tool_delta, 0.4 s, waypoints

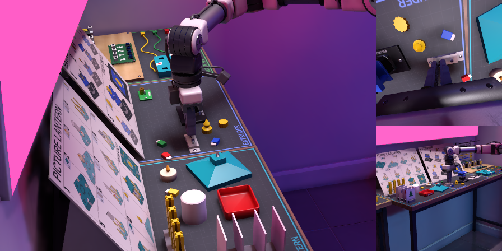R -42 729 1310, -1 100 0, 17 0 -98, 7. Camera 763, -3 48 88, 100 7 0

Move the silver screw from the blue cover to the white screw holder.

R500500508500500500493
